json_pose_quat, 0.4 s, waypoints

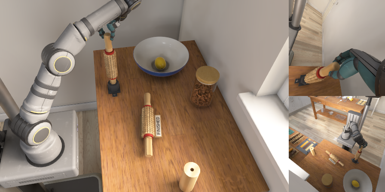R 360 309 318, 0 0 -100, -76 65 0, 23, tips 13 21 105, 20 57 106, 5 57 106. Base. Camera 352 -532 924, 12 64 -76, 98 -18 1
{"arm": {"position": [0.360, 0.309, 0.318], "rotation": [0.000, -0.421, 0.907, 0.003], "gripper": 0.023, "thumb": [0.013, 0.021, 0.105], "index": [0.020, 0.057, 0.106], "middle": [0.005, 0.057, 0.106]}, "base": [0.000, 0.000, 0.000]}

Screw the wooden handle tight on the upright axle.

{"arm": {"position": [0.361, 0.310, 0.319], "rotation": [0.000, -0.299, 0.954, 0.002], "gripper": 0.005, "thumb": [0.016, 0.054, 0.091], "index": [0.018, 0.040, 0.099], "middle": [0.004, 0.040, 0.098]}}
